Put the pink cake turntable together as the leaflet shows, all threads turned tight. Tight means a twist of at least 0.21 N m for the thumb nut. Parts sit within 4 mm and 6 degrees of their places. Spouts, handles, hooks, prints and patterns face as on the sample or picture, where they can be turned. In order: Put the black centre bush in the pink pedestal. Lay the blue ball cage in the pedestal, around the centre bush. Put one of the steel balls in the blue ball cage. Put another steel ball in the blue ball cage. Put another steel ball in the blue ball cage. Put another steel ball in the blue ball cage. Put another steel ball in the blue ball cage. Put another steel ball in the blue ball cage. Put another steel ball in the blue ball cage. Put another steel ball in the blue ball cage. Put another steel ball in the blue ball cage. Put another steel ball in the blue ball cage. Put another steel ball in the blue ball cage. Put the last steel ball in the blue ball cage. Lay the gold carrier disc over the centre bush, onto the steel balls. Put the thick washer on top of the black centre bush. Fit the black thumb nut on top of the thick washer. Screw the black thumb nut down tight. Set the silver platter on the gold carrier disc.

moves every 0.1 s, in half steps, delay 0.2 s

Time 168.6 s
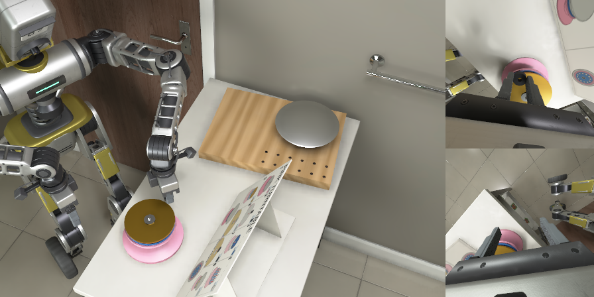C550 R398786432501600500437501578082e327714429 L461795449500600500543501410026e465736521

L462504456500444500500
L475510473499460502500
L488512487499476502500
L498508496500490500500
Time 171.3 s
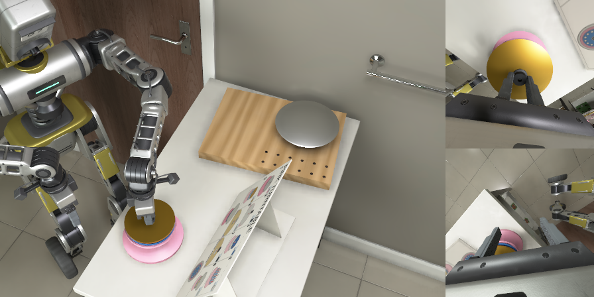C550 R398786432501600500437501578082e327715429 L450799436500600500506500400026e454741508

L500502500500612500500
L500502500500612500500e500502500
L500502500500614500500
L500502500500614500500
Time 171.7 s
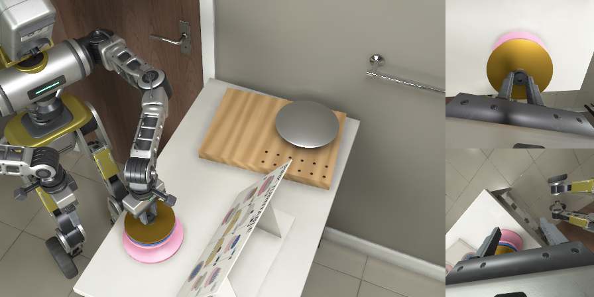C550 R398786432501600500437501578082e327714429 L450800436500600500421500438026e454742508

L500502500500612500500e502504501
L500502500500612500500
L500502500500614500500
L500502500499614502500e503502503
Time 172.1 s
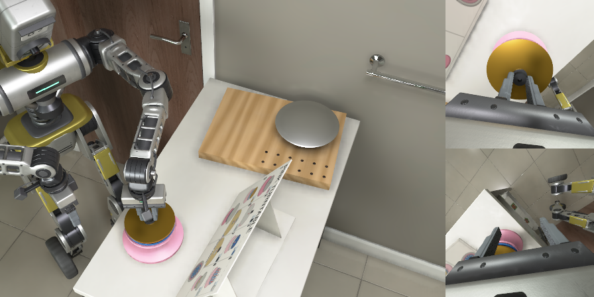C550 R398786432501600500437501578082e327714429 L450800436500600500400500509026e454743508

L500502500500612500500
L500502500500612500500
L500502500500614500500
L500502500500614500500e500500500
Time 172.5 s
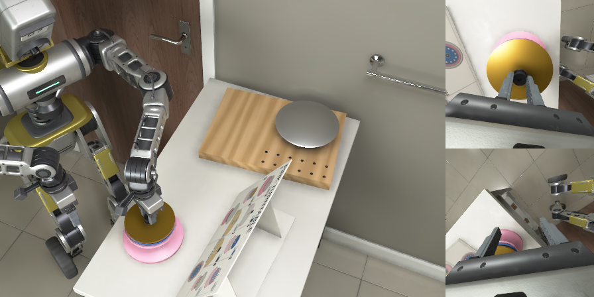C550 R398786432501600500437501578082e327715429 L450800436500600500441500581026e455744508

L500502500500612500500
L500502500500612500500
L500502500500614500500
L500502500500614500500e500498503
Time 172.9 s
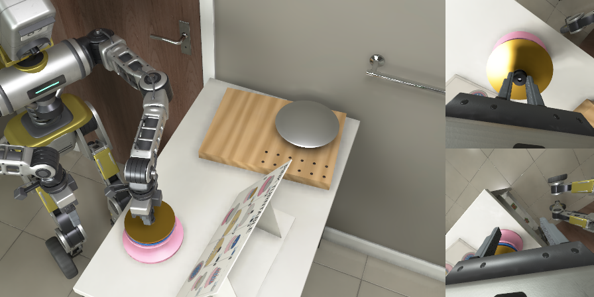C550 R398785432501600500437501578082e327714429 L450800436500600500522500597026e455744508

L500502500500610500500
L500502500500590500500
L500502500500564500500
R500500500 L500502500500534500500
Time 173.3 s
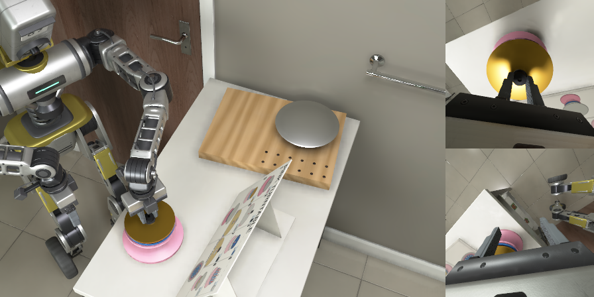C550 R398786432501600500437501578082e327714429 L450800436500600500588500548026e455745508

hold
hold
L502502501500476500500
L502502501500446500511
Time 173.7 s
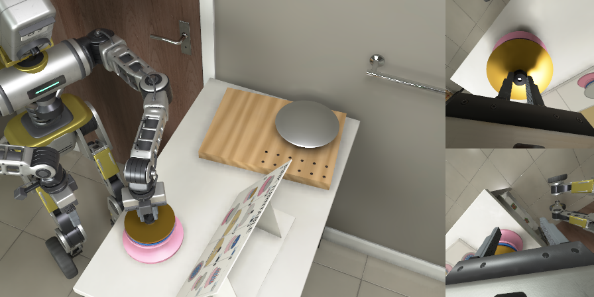C550 R398786432501600500437501578082e327714429 L450800436500600500598500519026e455745508

L500502500500416500500e500494503
L500502500500394500500
L500498500500386500500
L500498500500384500500e500496500
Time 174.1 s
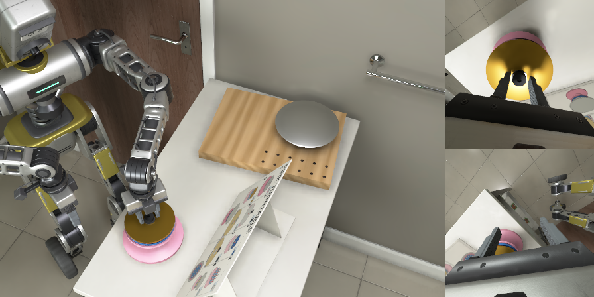C550 R398786432501600500437501578082e327715429 L450800436500600500584500554037e455745508

L500500500500384500500
L500500500500384500500
L500500500500384500500e498492499
L500500500500384500500
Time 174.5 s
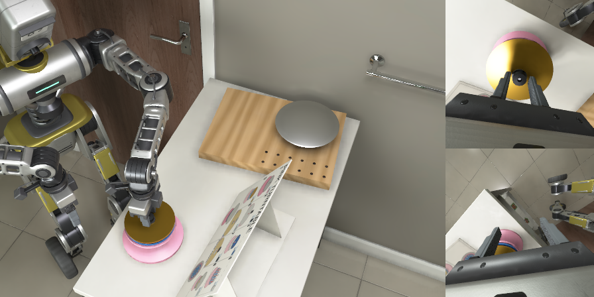C550 R398785432501600500437501578082e327714429 L450800436500600500513500599037e455745508

L497498500500382500500
L499500502500382500500
L500500500500384500500e498494499
L500500500500384500500
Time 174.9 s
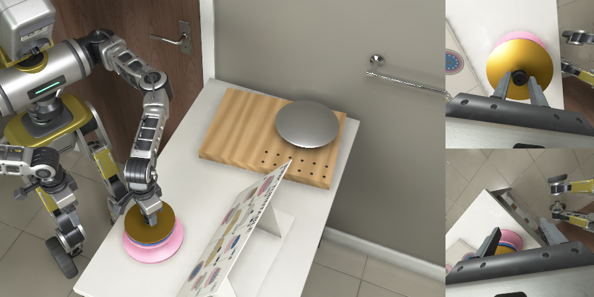C550 R398786432501600500437501578082e327714429 L450800436500600500432500573037e455744509

L500500500500384500500
L500500500499384502500e500494497
L501500498499382502500
L500500500500382500500
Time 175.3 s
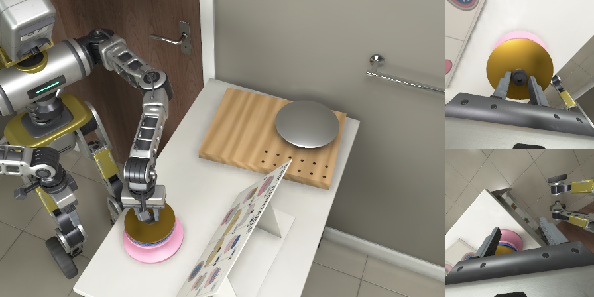C550 R398786432501600500437501578082e327714429 L450800436500600500400500494037e455743508

L500500500502384501500e496492499
L500500500500384500500
L500500500500384500500
L500500500500384500500
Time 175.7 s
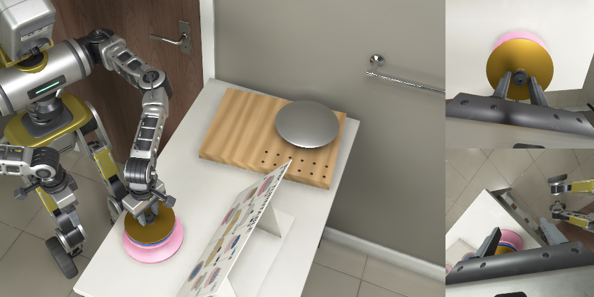C550 R398786432501600500437501578082e327715429 L450800436500600500442500419037e454742508

L502500501500382500500e498490499
L500500500500386500500
L500500500500408500500
L500500500500438500500
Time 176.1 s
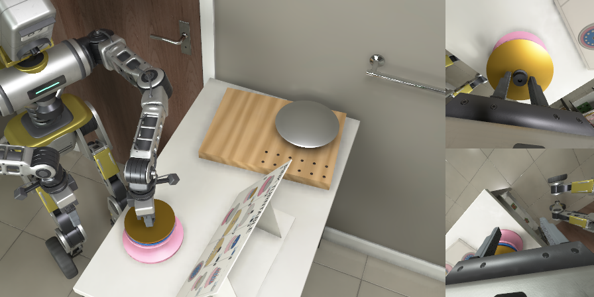C550 R398785432501600500437501578082e327714429 L450800436500600500537500407037e454740508

L500500500500490500500
L500500500500540500477
L500500500500580500500e500498503
L500500500500606500500
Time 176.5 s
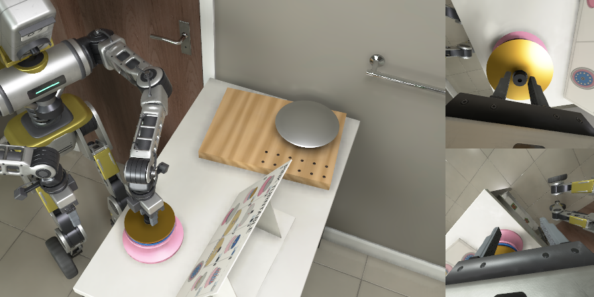C550 R398786432501600500437501578082e327714429 L450800436500600500565500424037e454740508

L500500500500616500500
L500500500500616500500
L500500500500616500500e500502500
L500500500500618500500
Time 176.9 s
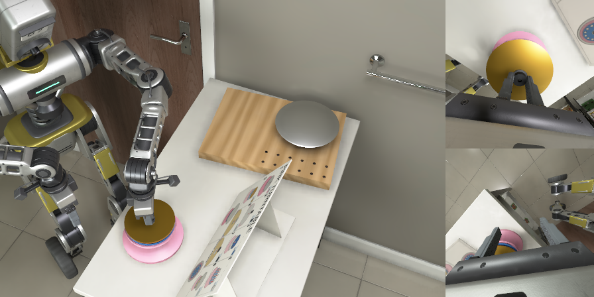C550 R398786432501600500437501578082e327714429 L450800436500600500498500400025e454741508

L500500500500618500500
L500500500500618500500e502502501
L500500500500616500500
L500500500500616500500
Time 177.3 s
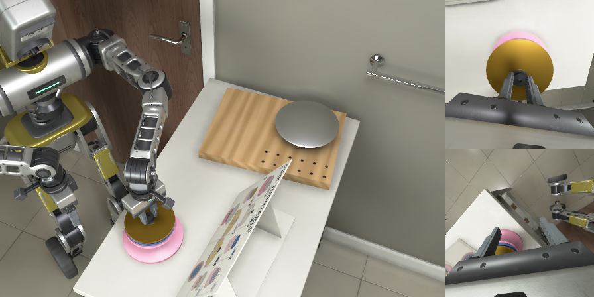C550 R398786432501600500437501578082e327714429 L450800436500600500415500448025e454742508

L500500500500618500500
L502500501500618500500e502500501
L502500501500618500500
L502500501500618500500
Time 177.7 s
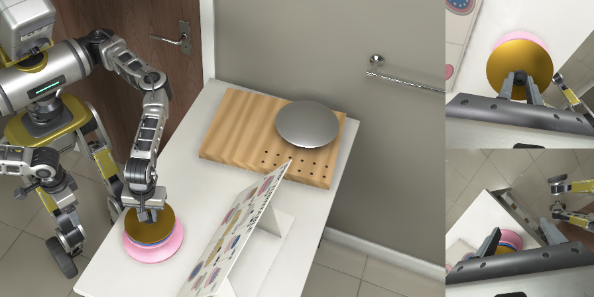C550 R398786432501600500437501578082e327714429 L450800436500600500403500522025e455744508

L500500500500616500500
L500500500500616500500e500500503
L500500500500618500500
L502500501500618500500
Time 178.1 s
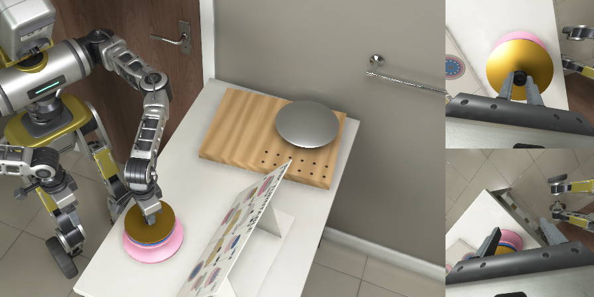C550 R398786432501600500437501578082e327714429 L450800436500600500466500594025e455744508

L502500501500618500500e500500497
L502500501500618500500
L500500500500616500500
L500500500501612498500
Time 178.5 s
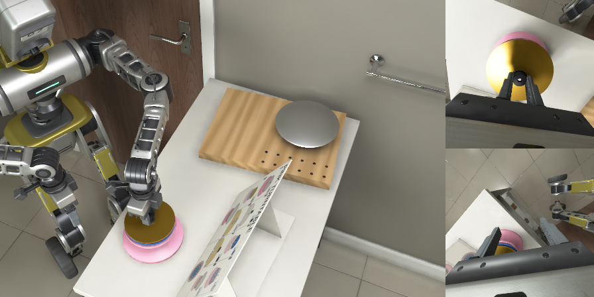C550 R398786432501600500437501578082e327714429 L450800436500600500552500585025e455745509

L500500500500592500500e498498499
L500500500500568500500
L500500500500536500500
L500500500500512500500
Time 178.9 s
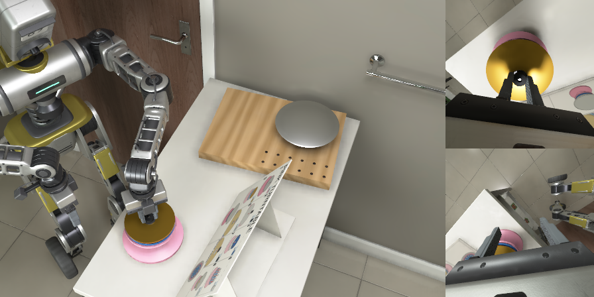C550 R398786432501600500437501578082e327714429 L450800436499600500594501533025e455746508

hold
hold
L500500500500474500500
L500500500500446500512
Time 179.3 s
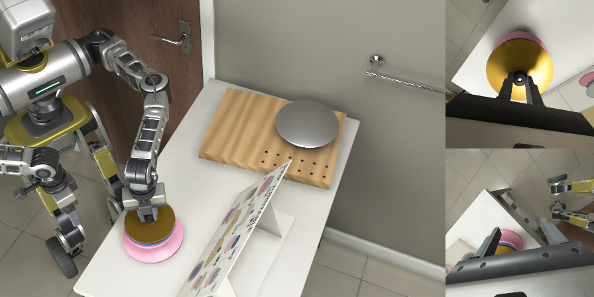C550 R398786432501600500437501578082e327714429 L450800436499600500599501517025e455746508

L500500500500418500500
L500500500500396500500e500492500
L500500500500384500500
L500500500501382498500
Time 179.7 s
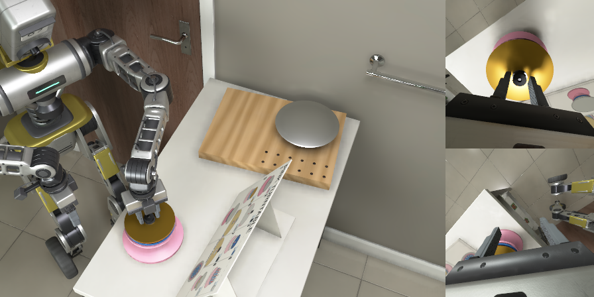C550 R398786432501600500437501578082e327714429 L450800436499600500586501552037e455746508

L500500500501384498500
L500500500500384500500e498490499
L499500502500382500500
L502498501500382500500
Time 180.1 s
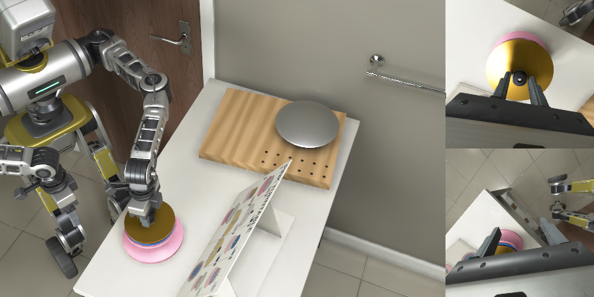C550 R398786432501600500437501578082e327714429 L450800436500600500515500599037e455745508

L500500500500382500500
L500500500500382500500e500496503
L500500500500384500500
L500500500500384500500
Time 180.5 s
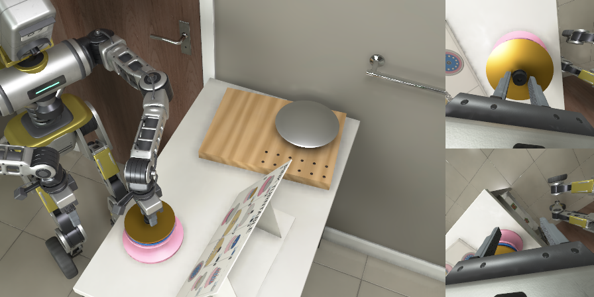C550 R398786432501600500437501578082e327715429 L450800436500600500432500574037e455744508

L500502500500382500500e498496499
L500500500500382500500
L500498500500384500500e499492502
L500500500500384500500
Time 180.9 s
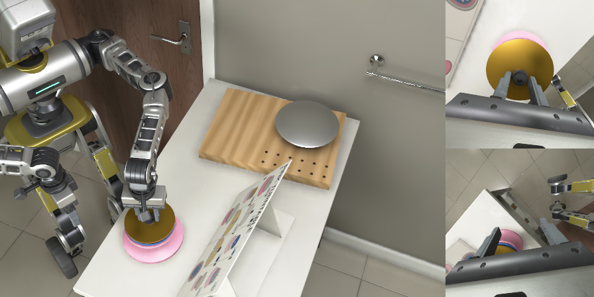C550 R398786432501600500437501578082e327714429 L450800436500600500400500494037e455743508

L500500500500382500500
L500500500499382502500e500490500
L500500500500382500500
L500500500500384500500
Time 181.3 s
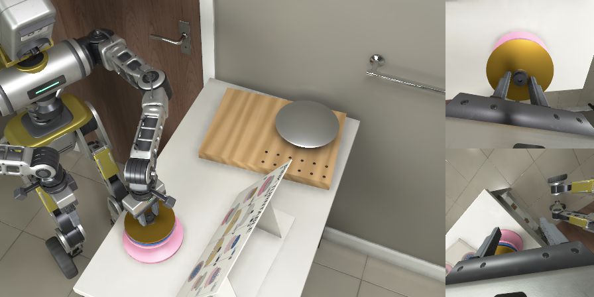C550 R398786432501600500437501578082e327714429 L450800436500600500442500419037e454742508

L500500500500384500500
L502500501500386500500e500494500
L500500500500406500500
L498500499500438500500
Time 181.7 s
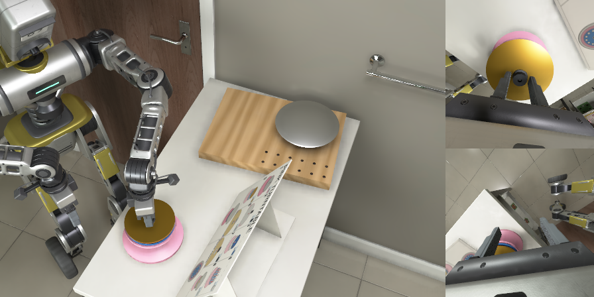C550 R398786432501600500437501578082e327715429 L450800436500600500526500403037e454741508

L500500500500490500500
L500500500500540500477
L500500500500580500500e500498503
L500500500500604500500
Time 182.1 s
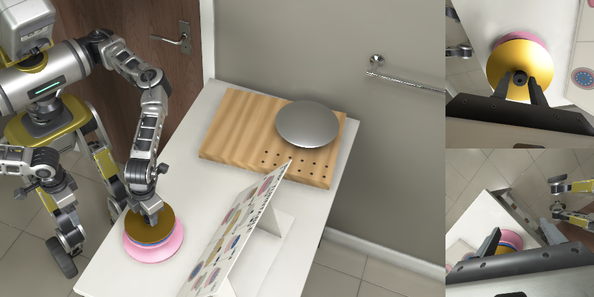C550 R398786432501600500437501578082e327714429 L450800436500600500565500424037e454741508

L500500500500616500500
L500500500500618500500
L500500500500616500500e500502500
L500500500500616500500
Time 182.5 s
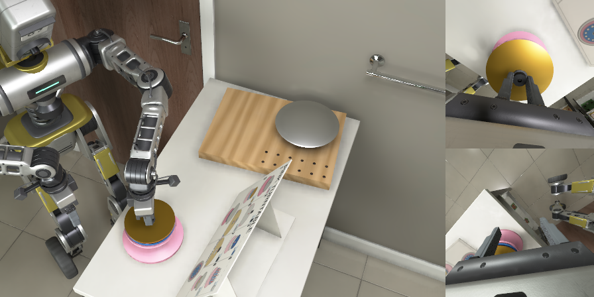C550 R398786432501600500437501578082e327714429 L450800436500600500498500400026e454741508

L499500502500618500500
L499500502500618500500e503504503
L499500502500618500500
L500500500500618500500
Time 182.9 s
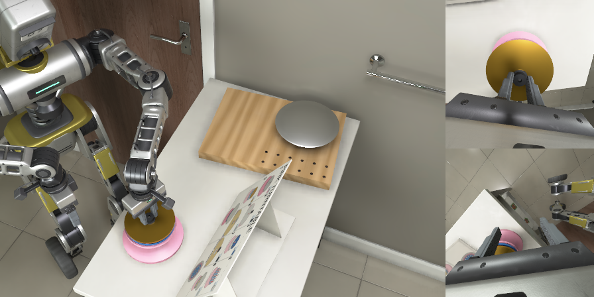C550 R398786432501600500437501578082e327714429 L450800436500600500415500447026e454743508

L500500500500618500500e500502500
L502500501500616500500
L502500501500616500500
L502500501500618500500e502500501
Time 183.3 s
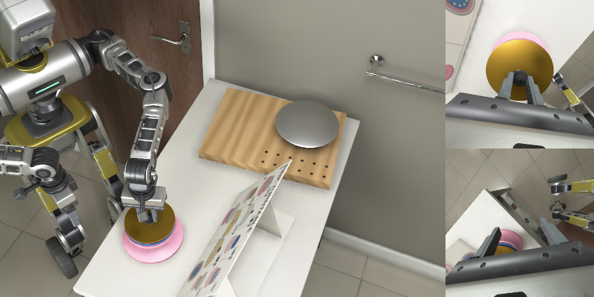C550 R398786432501600500437501578082e327714429 L450800436500600500403500522026e455743508

L502500501500618500500
L502500501500618500500
L502500501500616500500
L502500501500616500500e500502497
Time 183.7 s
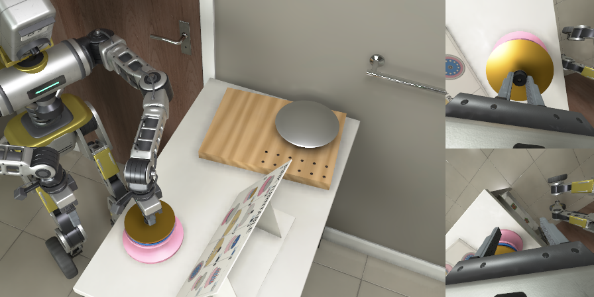C550 R398786432501600500437501578082e327714429 L450800436500600500466500594026e455745509

L502500501500618500500
L502500501500618500500
L502500501500616500500e500500500
L500500500500612500500
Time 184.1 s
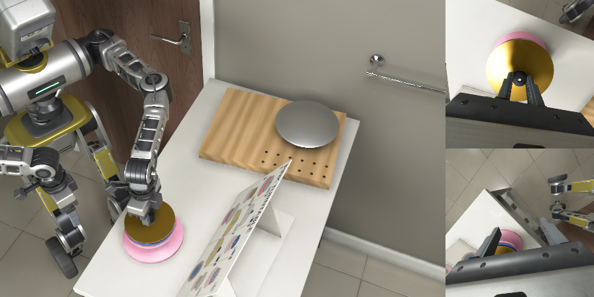C550 R398786432501600500437501578082e327715429 L450800436500600500552500586026e455746509

L500500500500594500500
L500500500500568500500
L500500500500536500500
hold
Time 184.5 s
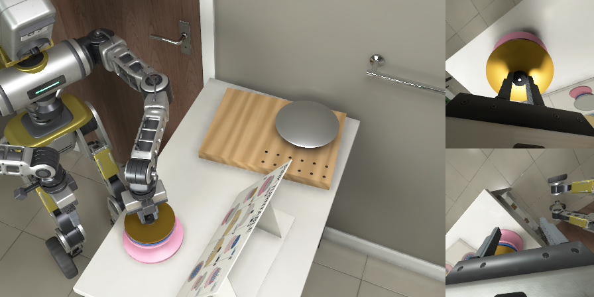C550 R398786432501600500437501578082e327714429 L450801436499600500595500533026e455746508

hold
L500500500500476500500e500492503
L500500500500446500510
L500500500500416500500
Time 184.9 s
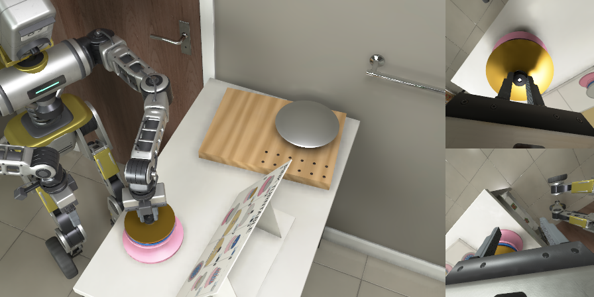C550 R398786432501600500437501578082e327714429 L450801436500600500599500517026e455746508

L500500500500396500500
L500500500500386500500e500494500
L500500500500382500500
L500500500500382500500
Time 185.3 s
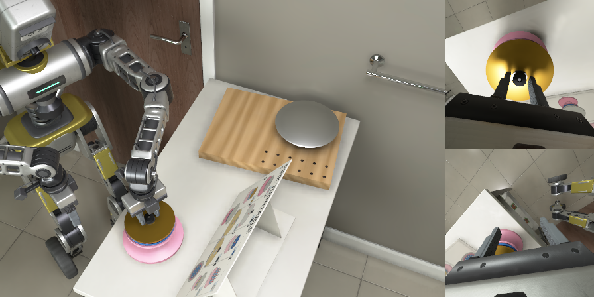C550 R398786432501600500437501578082e327714429 L450800436500600500573500569036e455746508

L500500500500384500500e500496500
L500500500500384500500
L500498500500382500500
L500500500502382501500e497494500
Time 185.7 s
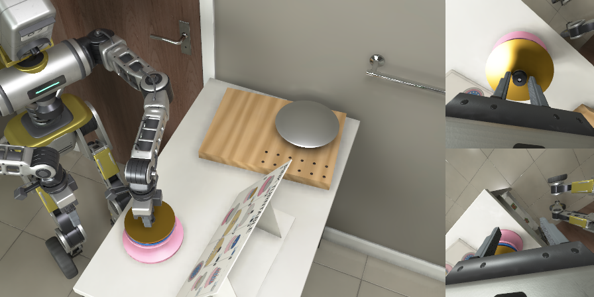C550 R398785432501600500437501578082e327714429 L450801436500600500482500598036e455745509

L500500500502384501500
L500500500500384500500
L499500502500382500500e500492500
L500500500500382500500
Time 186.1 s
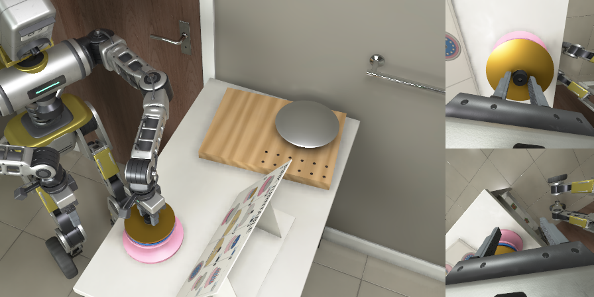C550 R398786432501600500437501578082e327714429 L450800436500600500412500548036e455744508

L500500500500384500500
L500500500500384500500
L500500500500382500500e497490497
L500500500500382500500
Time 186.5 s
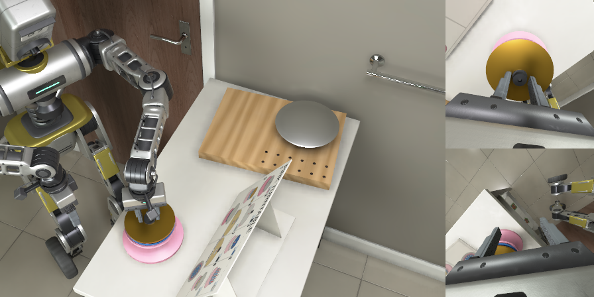C550 R398786432501600500437501578082e327715429 L450800436500600500404500473036e455743508

L500500500500384500500
L500500500499384502500
L500500500499382502500e500492500
L500500500500382500500
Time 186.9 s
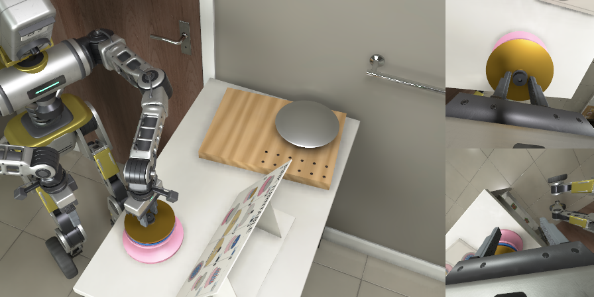C550 R398786432501600500437501578082e327714429 L450800436500600500461500408036e454742508

L500500500500388500500
L500500500500408500500
L500500500500438500500
L500500500500488500500e498494499
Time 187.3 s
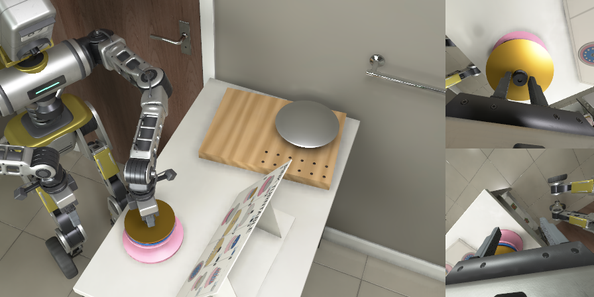C550 R398786432501600500437501578082e327715429 L450801436500600500545500411036e454741508

L500500500500538500477
L500498500500580500500
L500500500500606500500
L500500500500616500500e502504501
